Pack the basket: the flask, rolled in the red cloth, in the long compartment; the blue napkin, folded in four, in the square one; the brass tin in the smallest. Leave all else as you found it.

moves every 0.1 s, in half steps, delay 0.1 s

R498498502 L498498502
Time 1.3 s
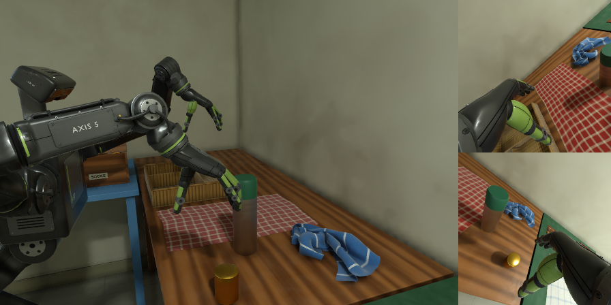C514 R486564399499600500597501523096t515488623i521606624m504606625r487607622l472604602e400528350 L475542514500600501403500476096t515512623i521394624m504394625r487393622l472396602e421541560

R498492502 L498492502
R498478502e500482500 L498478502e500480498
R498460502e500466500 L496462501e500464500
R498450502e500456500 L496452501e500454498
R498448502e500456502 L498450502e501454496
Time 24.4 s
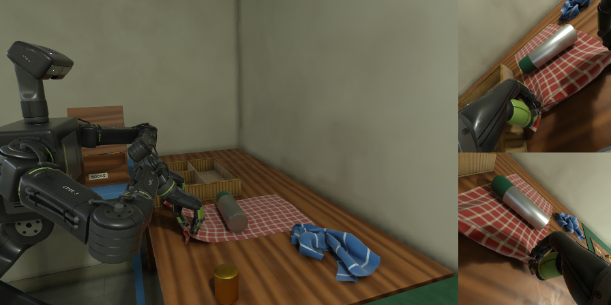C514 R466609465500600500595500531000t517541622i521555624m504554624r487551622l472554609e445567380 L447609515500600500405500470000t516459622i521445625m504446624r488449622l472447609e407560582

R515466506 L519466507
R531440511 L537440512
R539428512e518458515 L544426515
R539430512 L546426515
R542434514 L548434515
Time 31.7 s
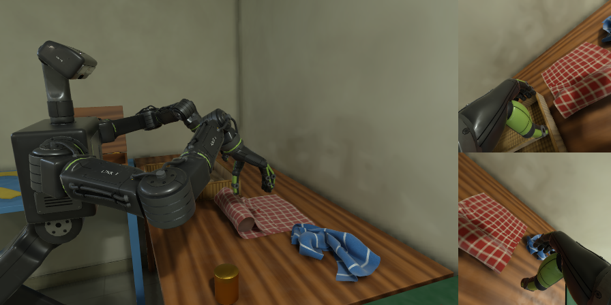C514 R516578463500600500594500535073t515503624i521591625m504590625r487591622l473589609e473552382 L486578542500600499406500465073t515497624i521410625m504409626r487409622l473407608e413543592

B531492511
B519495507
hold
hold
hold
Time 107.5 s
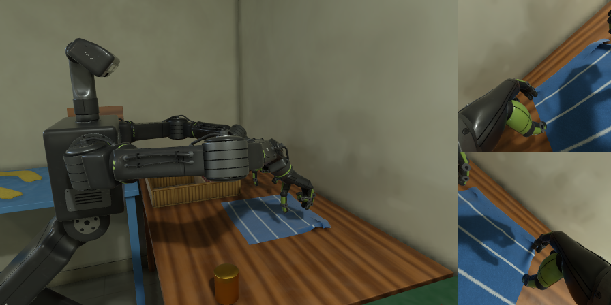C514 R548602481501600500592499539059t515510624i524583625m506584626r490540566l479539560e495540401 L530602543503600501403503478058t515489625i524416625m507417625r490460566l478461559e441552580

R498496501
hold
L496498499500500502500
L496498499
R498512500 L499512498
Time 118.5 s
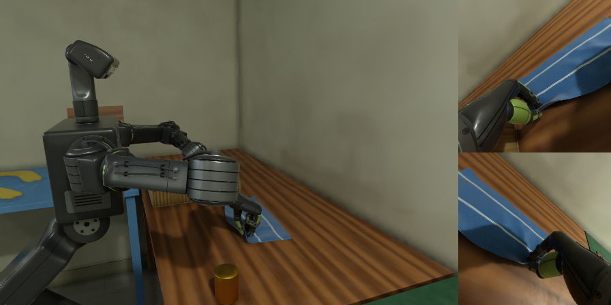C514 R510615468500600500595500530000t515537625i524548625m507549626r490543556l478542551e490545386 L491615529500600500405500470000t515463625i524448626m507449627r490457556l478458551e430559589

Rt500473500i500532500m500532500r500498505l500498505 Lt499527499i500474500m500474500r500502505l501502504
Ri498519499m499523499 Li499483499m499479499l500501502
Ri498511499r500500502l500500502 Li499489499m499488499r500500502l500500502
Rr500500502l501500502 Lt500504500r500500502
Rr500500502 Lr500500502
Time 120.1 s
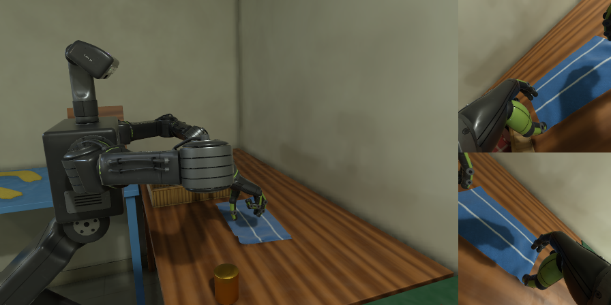C514 R510601469500600500591500542059t515510624i524583626m506584625r490540566l479539560e488538383 L494600529500600500402500481058t515490624i524416626m507417626r490460566l478461560e430552590

R498486508500466498500 L529486500500534500500e492490506
R498488508500464498500 L529488500500536500500e495498505
R496488507500464500500 L529488500500536500500
R496490507500464500500 L528488502500536500500
R498488508500464500500 L531488501500536498500
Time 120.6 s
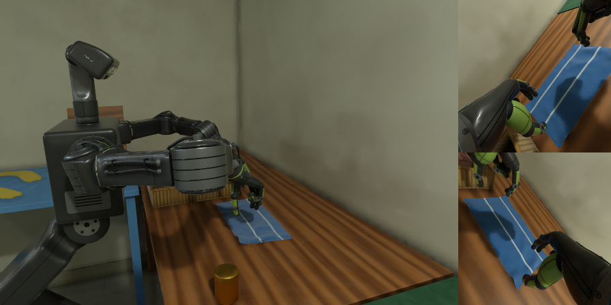C514 R509597471500600500572500569059t515510624i524583626m506584625r490540566l479539560e485536378 L502597529499600500401499514058t515490624i524416626m507417626r490460566l478461560e428549591

R496488507500464500500 L531488501500536498500
R498488508500464500500 L529490500500536500500
R498488508500464500500e500494500 L529490500500536500500
R496488507500466500500e501490504 L529490500500536498500
R495490511502466499500 L530490497499536498500
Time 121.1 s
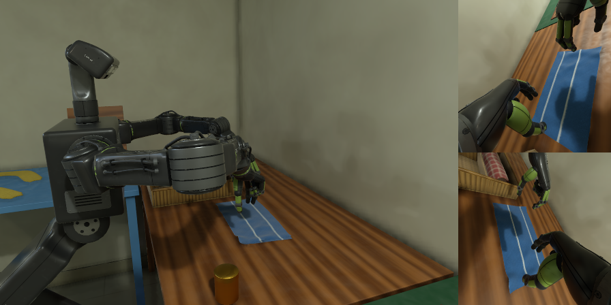C514 R509595473500600499545501589059t515510624i524583626m506584625r490540566l479539560e484536377 L511595529499600500412499547058t515490624i524416626m507417626r490460566l478461560e431548589

R494496519502464500500 L527494490499536498500
R492500527500464500500 L527498482500536498500
R490506535500464500500 L525506471500536500500
R486512542500464500500 L524512460500536500500
R484516550500464498500 L521516454500536498500
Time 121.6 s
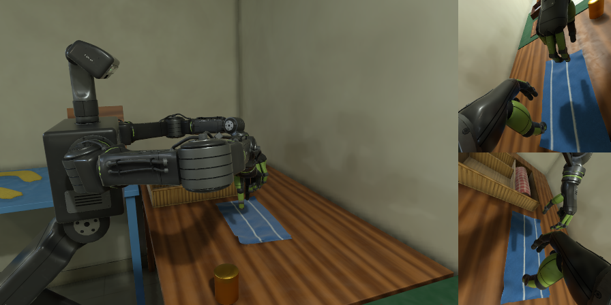C514 R507595480500600500513500599059t515510624i524583626m506584625r490540566l479539560e488537382 L519595524500600499432500574058t515490624i524416626m507417626r490460566l478461560e439551583

R483518554500464498500 L522518450500536498500
R483518554500464500500 L520518449500536500500e544510442
R483518554500464500500 L520518449500536500500
R482518553500464500500 L522516450500536498500
R484512542500472500500e515516551 L515514460500528498500
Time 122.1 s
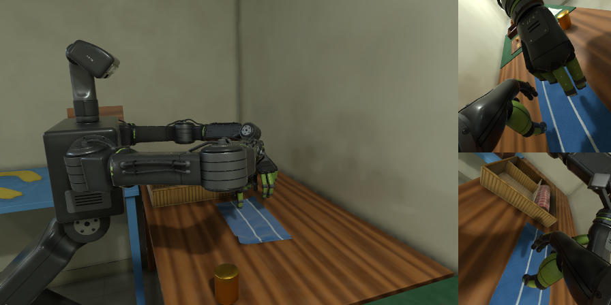C514 R503601495500600500479500598059t515510624i524583626m506584625r490540566l479539560e495542397 L526600511499600500461500592058t515490624i524416626m507417626r490460566l478461560e451555568

R492504519e506500526 L506504481
Re501500504 L499498496
hold
hold
R496526501500502500500 L501528502500502500500
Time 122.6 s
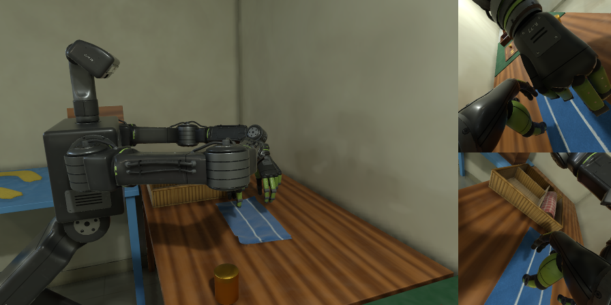C514 R501602498500600500470500595059t515510624i524583626m506584625r490540566l479539560e496544403 L527602507500600500470500595058t515490624i524416626m507417626r490460566l478461560e455557561

R493552503500504498500 L504554501500504500500
R491558502500504500500 L502560499500504500500
R494550501500504500500 L502550499500504500500
R496542501e501514504 L500542500
R496534499 L498534500e498518491
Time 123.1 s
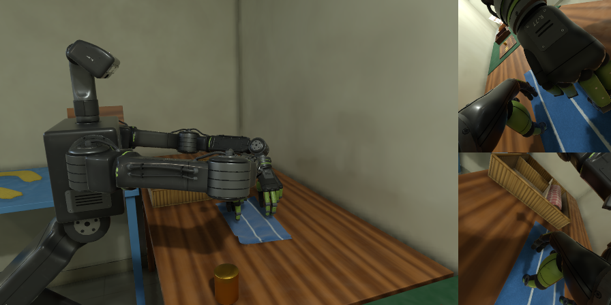C514 R500616499500600500473500596059t515510624i524583626m506584625r490540566l479539560e497550404 L529616507500600500473500596058t515490624i524416626m507417626r490460566l478461560e456564557

R498516500 L496520501e499506496
R498504501 Lm500499500e501500496
hold
R498504500500500500500 Lt501499500
Ri500501499
Rt500506500i500496499m500495500 Lt501495500i500504500m500505500
Ri500495500
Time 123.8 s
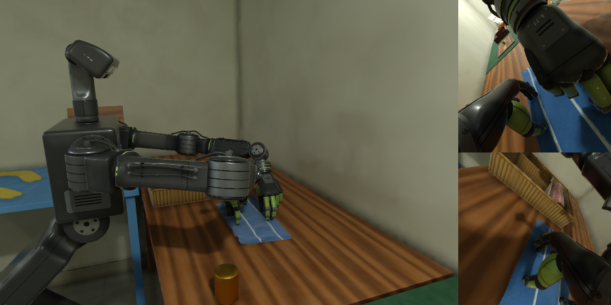C514 R500618499500600500473500596059t515509624i524582625m506584625r490540566l479539560e497550405 L529618507500600500473500596059t514490624i524416626m506417625r490460566l478461560e456565557

Ri500495500 Li500505500
Rt500505500i500495500m500495500 Lt500495500i500505500m500505500
Rt500505500i500495500 Li500505500m500505500
Rm500496500 L498504501t500495500i500506500m500505500
Rt501500500i500496500m500496500 Lt501500500i500506500m500505500
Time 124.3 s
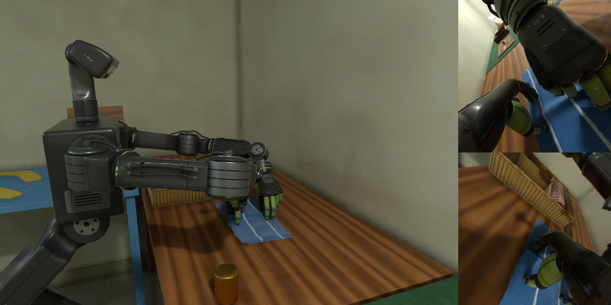C514 R500618499500600500473500596048t515512624i524574625m506576625r490540566l479539560e497550405 L529618507500600500473500596048t514487624i524423626m506425625r490460566l478461560e456565556

Rt500499500i500496500m500496500 Li500506499m500505500
Ri500496500m500496500 Li500506499m500505500
Ri500496500m500496500 Li500506500m500504500
Ri500496500m500496500 Lm500504500
Ri500496500m500496500 Li500504500m500504500
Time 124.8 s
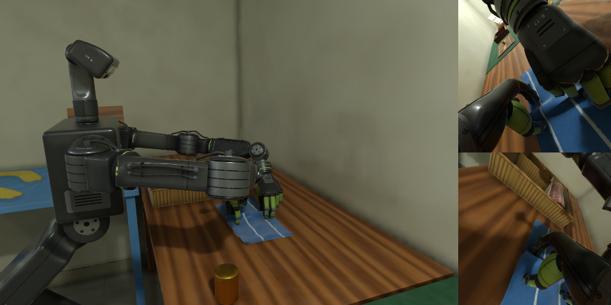C514 R500618499500600500473500596043t515512624i524569625m506570625r490540566l479539560e497550405 L529618507500600500473500596040t514487624i524432625m506432625r490460566l478461560e456565556

R499502498i500496500m500496500 Li500506500m500504500
Ri500496500m500496500 Lm500504500
Ri500496500m500496500 L498502501i500505500m500504500
Ri500496500m500496500 Li500506500m500504500
R498500500i500496500m500496500 L497502503i500506500m500504500
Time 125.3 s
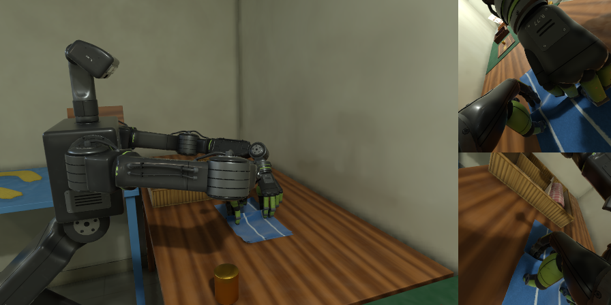C514 R500618499500600500473500596038t515512624i524564625m506565625r490540566l479539560e497550405 L529618507500600500473500596035t515488624i524438626m506438625r490460566l478461560e456565556

Ri500496500m500495500 Li500506499m500504500
Ri500495500m500495500 L497502503i500507499m500504500
Ri500495500m500495500 L497500503i500506500m500504500
Ri500495500m500495500 Li500505500m500504500
Ri500495500m500495500 Li499506499m500505500
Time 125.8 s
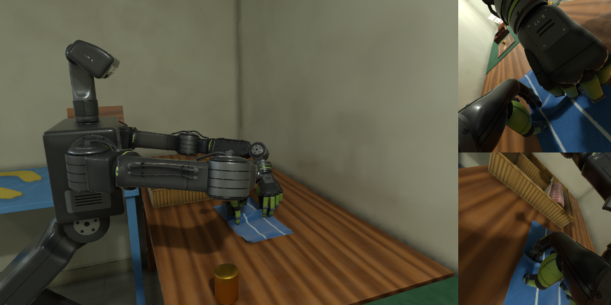C514 R500618499500600500473500596031t515512624i524557625m506558625r490540566l479539560e497550405 L529618507500600500473500596027t515487624i524446626m506444625r490460566l478461560e456565556

Ri500495500m500495500 Li499506499m500505500
Ri500495500m500495500 Lm500505500
R499500498i500495499m500495500 Lm500505500
Ri500496499m500494500 Lt500491500m500501500
Rt501509500i499499500m500499499 Lt500486499i500501500m499502499r500500498l501499499
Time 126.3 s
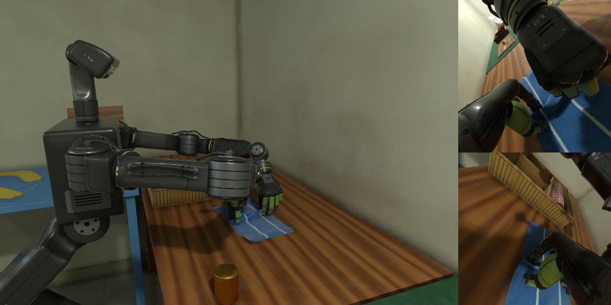C514 R500617499500600500473500596023t515512624i524549625m506551626r490540566l479539560e497550405 L529618507500600500473500596019t516487624i523455624m507451625r490460566l478461560e456565557

Rt501514499i499498499m500498498r500500498l500500499 Lt500482498i499503499m499504498r500500497l501500497
Rt501518498i498495498m499496497r500500497l501500497 Lt500485498m499506498l501500497
Rt501515498i499495498m499494498r500500497 Lt500489498m500505498r500500497l501500497
Rt501511498r500500497l501501497 Lr500500497
Rm500495499r500500497 Lt500489498l501500498
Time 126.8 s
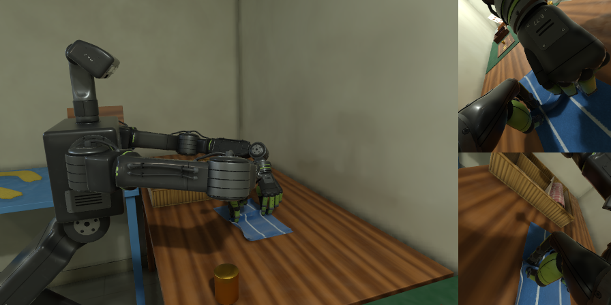C514 R500618499500600500473500596004t515526623i522543623m506546624r490540563l479539557e497551405 L529618507500600500473500596004t516474624i523456624m506455624r490460562l479461556e456565557

Rt501509499r500500497l500500498 Lr500500497l500500498
Rr500500497l500500498 Lt500489498l500500498
Rt501510498l500500498 L498500500r500499497l500500498
Rr500501497l500501498 Ll500499498
Rt501510498l500501498
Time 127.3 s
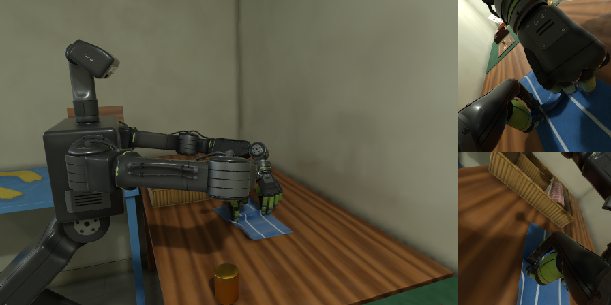C514 R500618499500600500473500596002t515527624i523544623m506545624r490540559l479540553e497550405 L529618507500600500473500596003t516474624i523455624m506455624r490460558l479461553e456565557

Rl500501498 Lr500499499l500499499
Rr499501499 Ll500499499
Rl500501499 Lr500499499l500499499
Rr500502499 Lr500499499l500499499
Lr499499499
Rr500501499 Lr499498499
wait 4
R498482500 L498484500
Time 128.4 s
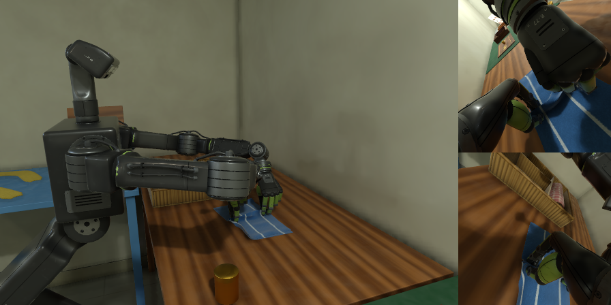C514 R500618499500600500473500596002t515527624i523544623m506545624r490543556l478542551e497550405 L529618507500600500473500596003t516473624i523455624m506455624r490457556l478458551e456565557

R498466500 L498466500
R498456501 L498456501
R496460501 L496458501
R498474501 L496472499
L498490500
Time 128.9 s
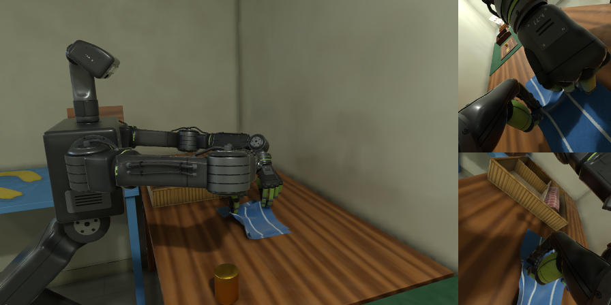C514 R500609499500600500473500596002t516527624i523544623m506545625r490543556l478542551e496547403 L529610507500600500473500596001t516471624i523456624m506456624r490457556l478458551e456561558

R498498500
Rt500510498
hold
hold
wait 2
R498466500 L498466500
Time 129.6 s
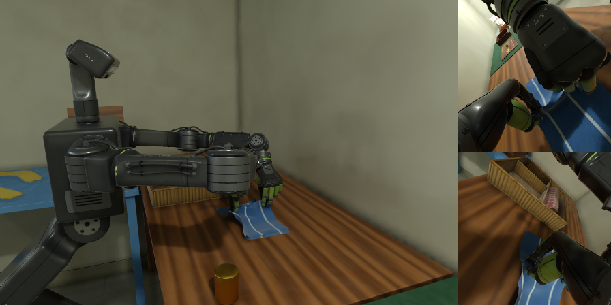C514 R500609499500600500473500596002t515528624i523544624m506545625r490543556l478542551e496547403 L529609507500600500473500596001t516471624i523456624m506456624r490457556l478458551e456561558

R498434500 L498432500e501462504
R494422499 L494418499e503452505
R490426498 L488424497
R483432492 L483430492
R477436484 L476436486
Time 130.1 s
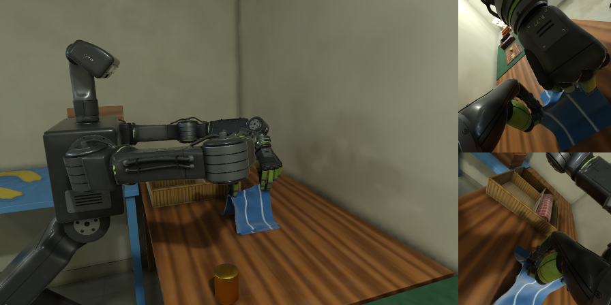C514 R499591498500600500473500596002t515528624i523544624m506545625r490543556l478542551e495538401 L527591506500600500473500596001t516471624i523456624m506456624r490457556l478458551e456551560

R469442476500498500500e488472473 L468442480500498500500
R460446470e485470468 L459444474
R452450466500496500500e483474465 L452448468500498500500
R451450464 L450450466500498500500
R451452464500498502500 L448454467500498500500
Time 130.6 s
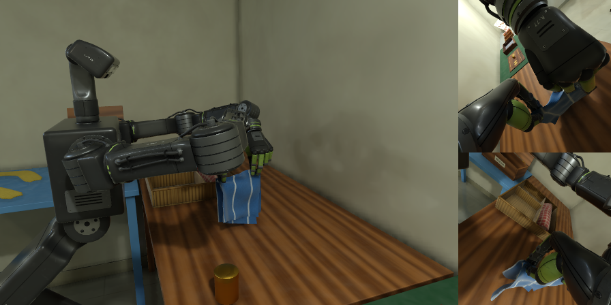C514 R490578490501600500471500596002t515528624i523544624m506545625r490543556l478542551e492532394 L518578499500600500471500596001t516471624i523456624m506456624r490457556l478458551e454545564

R452456466500498502500 L451456470500498500500e491472510
R470472481 L470472481
R489490493
hold
hold
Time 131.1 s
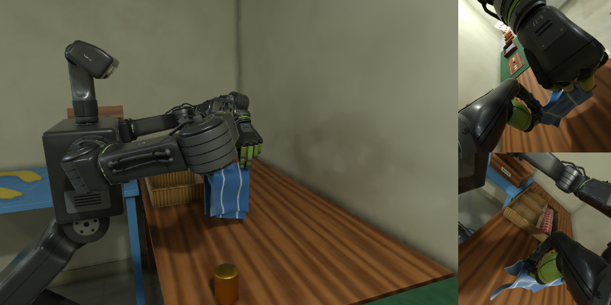C514 R482571484500600500470500595002t515528624i523544624m506545625r490543556l478542551e488529387 L510571493500600500470500595001t516471624i523456624m506456624r490457556l478458551e452540566

hold
hold
L496496501
L496496501
R498498501
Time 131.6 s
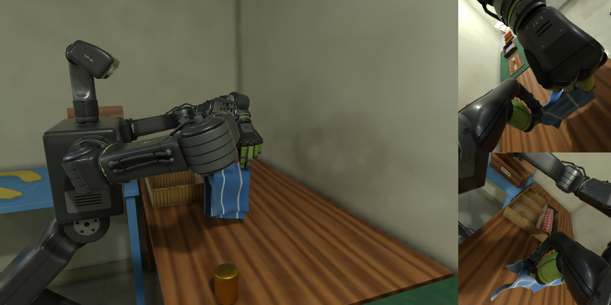C514 R482571484500600500470500595002t515528624i523544624m506545625r490543556l478542551e488529387 L510571494500600500470500595001t516471624i523456624m506456624r490457556l478458551e452540566

hold
hold
hold
hold
hold
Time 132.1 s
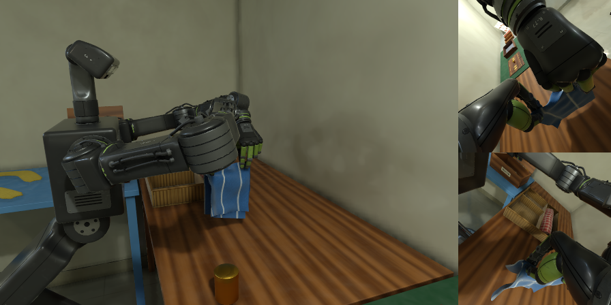C514 R482571484500600500470500595002t515528624i523544624m506545625r490543556l478542551e488529387 L510570494500600500470500595001t516471624i523456624m506456624r490457556l478458551e452540566

hold
hold
hold
hold
hold
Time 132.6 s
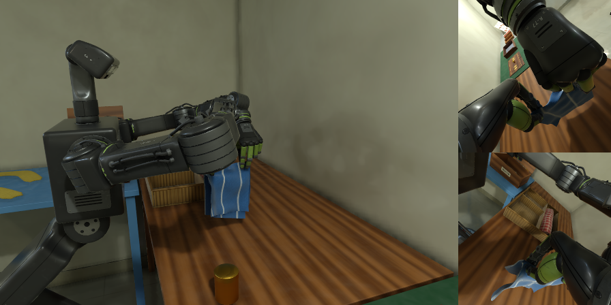C514 R482571484500600500470500595002t515528624i523544624m506545625r490543556l478542551e488529387 L510571494500600500470500595001t516471624i523456624m506456624r490457556l478458551e452540566

hold
hold
B498503501
B492511505
B484523509
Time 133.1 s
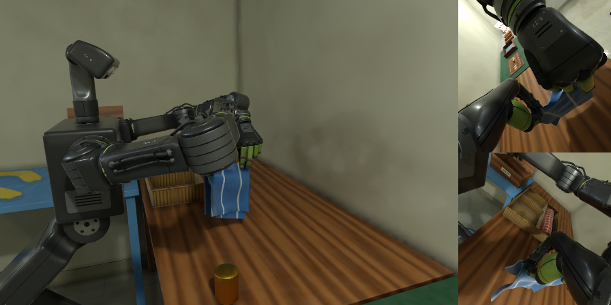C514 R481571486499600501470499595002t515528624i523544624m506545625r490543556l478542551e487529389 L509571495500600501470499595001t516471624i523456624m506456624r490457556l478458551e450540568

R490496508499498498500 B477534514
B471542518
B467547520
B465549520
B467547519
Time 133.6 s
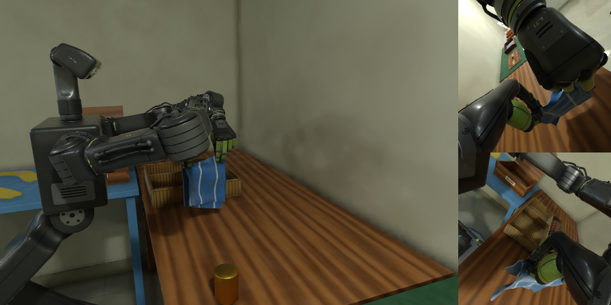C514 R456571509500600500463500593002t515528624i523544624m506545625r490543556l478542551e470529412 L483570520500600500463500593001t516471624i523456624m506456624r490457556l478458551e420540588

R501498496 B471541517
B476533514
B483523510
B492512505
hold
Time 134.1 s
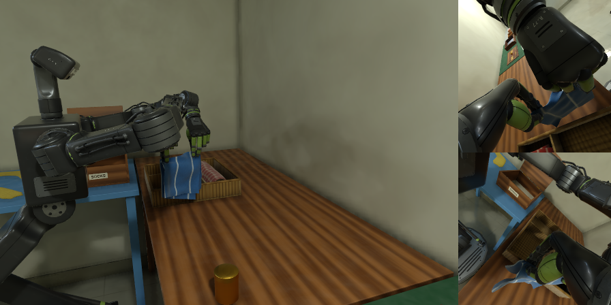C514 R438570523501600500459501591002t515528624i523544624m506545625r490543556l478542551e457529427 L465570536501600500459500591001t516471624i523456624m506456624r490457556l478458551e400540600

hold
hold
hold
hold
hold
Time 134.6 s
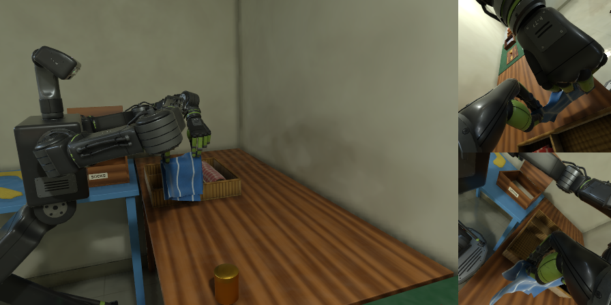C514 R440571523500600500459500591002t515528624i523544624m506545625r490543556l478542551e457529427 L466571535500600500459500591001t516471624i523456624m506456624r490457556l478458551e400540600

hold
hold
hold
hold
hold
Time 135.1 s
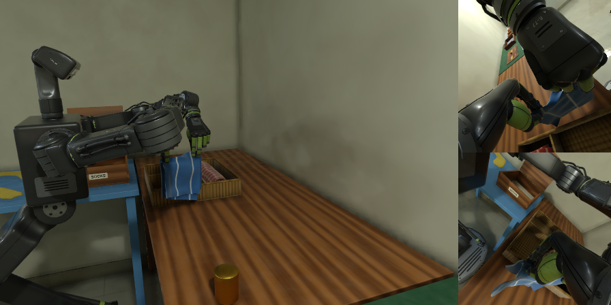C514 R439571523500600500459500591002t515528624i523544624m506545625r490543556l478542551e457529427 L466571535500600500459500591001t516471624i523456624m506456624r490457556l478458551e400540600

hold
hold
hold
hold
hold
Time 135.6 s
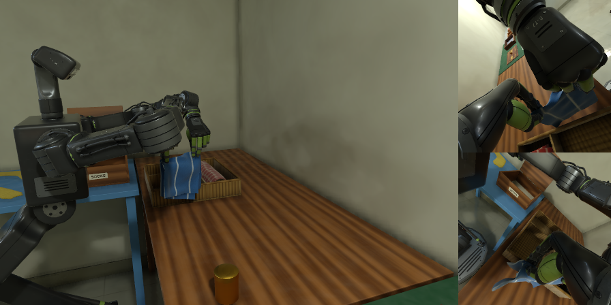C514 R439571523500600500459500591002t515528624i523544624m506545625r490543556l478542551e457529427 L466571535500600500459500591001t516471624i523456624m506456624r490457556l478458551e400540600

hold
hold
hold
hold
hold
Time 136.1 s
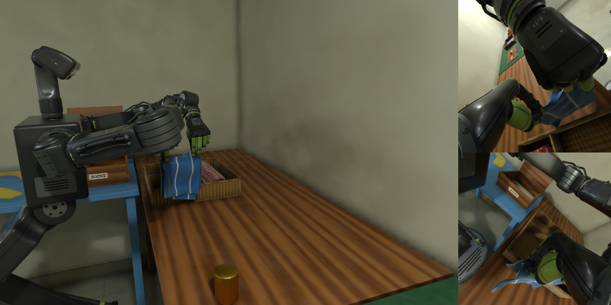C514 R439571523500600500459500591002t515528624i523544624m506545625r490543556l478542551e457529427 L466571535500600500459500591001t516471624i523456624m506456624r490457556l478458551e400540600

hold
hold
hold
hold
hold
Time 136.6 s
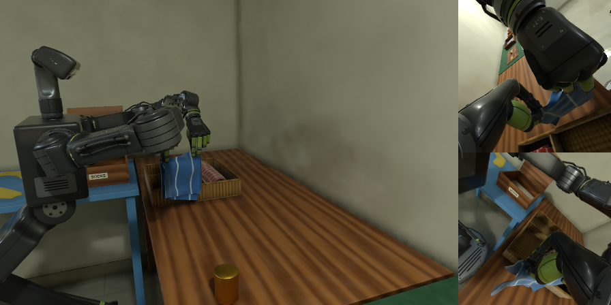C514 R439571523500600500459500591002t515528624i523544624m506545625r490543556l478542551e457529427 L466571535500600500459500591001t516471624i523456624m506456624r490457556l478458551e400540600

hold
hold
hold
hold
hold
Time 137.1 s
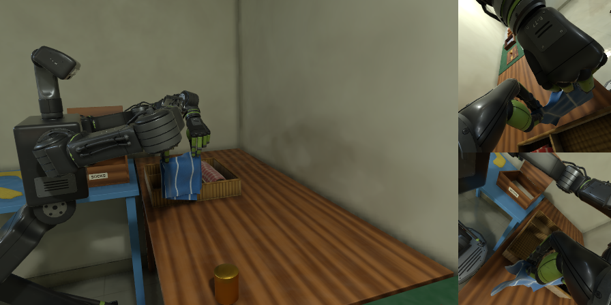C514 R439571523500600500459500591002t515528624i523544624m506545625r490543556l478542551e457529427 L466571535500600500459500591001t516471624i523456624m506456624r490457556l478458551e400540600

hold
hold
R487510531500504500500 L489510519500504500500
R478522562500510500500 L481522540500510500500
R472528577500512500500 L479528552500512500500
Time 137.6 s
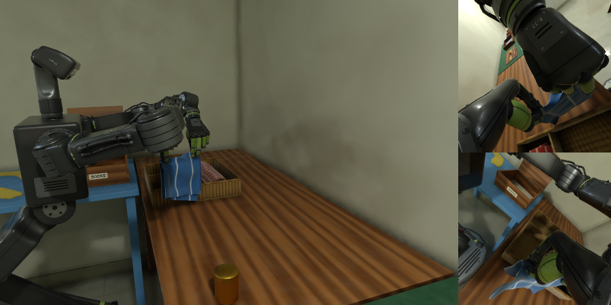C514 R438572527500600500461500592002t515528624i523544624m506545625r490543556l478542551e458529429 L465572537500600501461499592001t516471624i523456624m506456624r490457556l478458551e399541601

R473528575502512501500e509486569 L477530551500510500500
R474532567504510501500 L479532548504508501500
R475532563508508501500 L481532546508506503500
R478536560512504502500 L481536548511504504500
R480538555516502504500 L482540551515504505500e481504519
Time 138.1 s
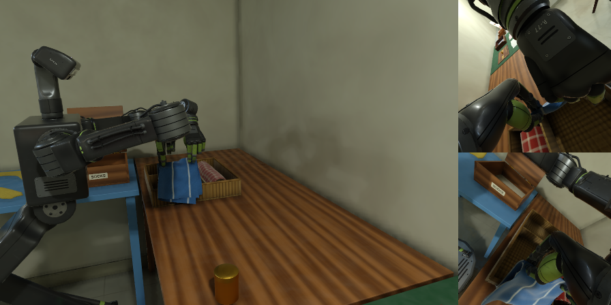C514 R431581546499600503469496595002t515528624i523544624m506545625r490543556l478542551e460527448 L459581551499600504469496595001t516471624i523456624m506456624r490457556l478458551e393547609

R484540552518502504500 L484540552518502504500e484500515
R484542550520500505500 L484540550518500504500e486502514
R484544545518500504500 L484542545517500506500
R486544540516500504500 L487542538515500505500
R489546532513500505500 L489546532514500503500
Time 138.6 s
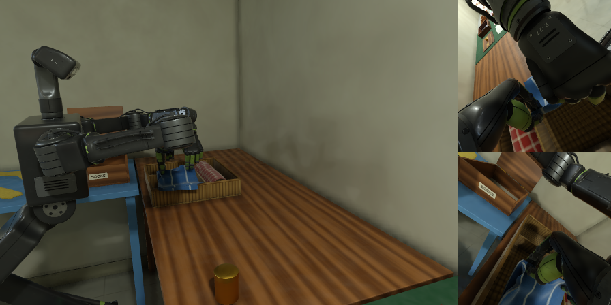C514 R426593561494598518470481593002t515528624i523544624m506545625r490543556l478542551e462535458 L455593565494598519471480593001t516471624i523456624m506456624r490457556l478458551e388548613

R491546526513500505500e501538520 L491546526512500502500
R492546523512500502500 L491544524511500504500
R492546523512500502500 L492544523511500504500
R490546522512500502500 L492546523512500502500
R493542519509502503500 L493544521510500501500e497510501
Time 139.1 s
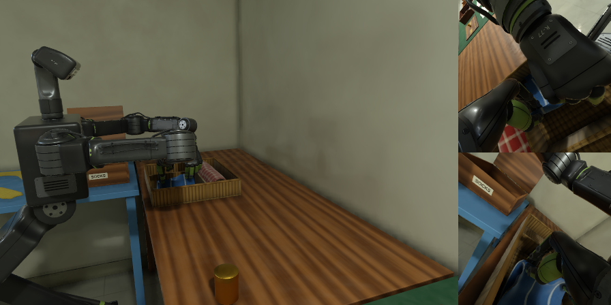C514 R424608569490595530471469590002t515528624i523544624m506545625r490543556l478542551e462550465 L452608574490595530472468590000t516471624i523456624m506456624r490457556l478458551e386553614

R496524511506502502500 L494524511e497504501
R497508503 L497506501
hold
hold
hold
hold
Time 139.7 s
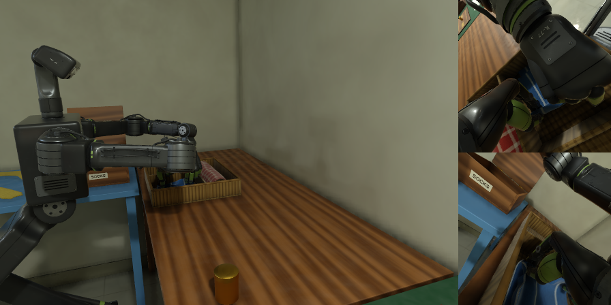C514 R423611571490594532472466590002t515528624i523544624m506545625r490543556l478542551e462555466 L451611576490594532472466590000t516471624i523456624m506456624r490457556l478458551e385554614

R501498496 L501498498
hold
hold
L499498497
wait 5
Ri499499499m499498498r500500501 Li500501499m500501499r500500501l500500501
Rt500503499i502510503m500508501r500499504l501498502 Lt500498499i502491502m500490501r500502503l500500502
Rt500495500i503522503m500521501r500498508l501498506 Lt500506500i502477503m501479502r500502507l501502506
Rt500490501i501528502m500523501r500499505 Lt500511500i503471502m500477501r500502505l501502505
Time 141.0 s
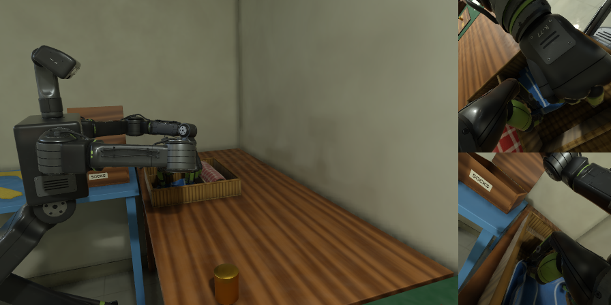C514 R423611571490594532472466590005t515529624i523548625m506550625r490542558l479541552e462554465 L452611576490594532472466590004t516470623i523453625m507450624r490458558l478458552e386554614

Rt500490501i500522500m500519500l500499503 Lt499510501i500478500m500480501
Ri499512499m500512500r500500502l500500502 Li499488499m499488500r500500502l500500502
hold
Rr500500502l500500502 Lt500501500r500500502l500500502
Rr500500502 Lr500500502
